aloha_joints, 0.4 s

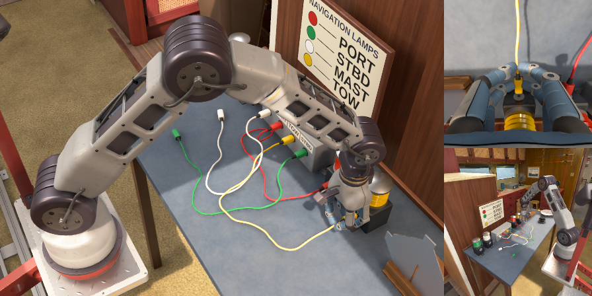R joints 25 35 97 0 48 -114, 815 -245 59, -1 0 -100, 1 100 0, 0, tips 19 -9 148, 18 7 148, -18 13 145, -18 -12 146. Torso joints 391. Base. Camera 238 -765 1100, 32 60 -74, 87 -48 -2
[0.435, 0.617, 1.692, -0.005, 0.842, -1.993, 0.00, 0.019, -0.009, 0.148, 0.018, 0.007, 0.148, -0.018, 0.013, 0.145, -0.018, -0.012, 0.146, 0.391, 0.000, 0.000, 0.000]

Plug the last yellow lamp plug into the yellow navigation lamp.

[0.428, 0.635, 1.656, -0.004, 0.860, -1.987, 0.00, 0.018, 0.025, 0.125, 0.018, -0.039, 0.111, -0.018, -0.028, 0.117, -0.018, 0.029, 0.117, 0.391, 0.000, 0.000, 0.000]
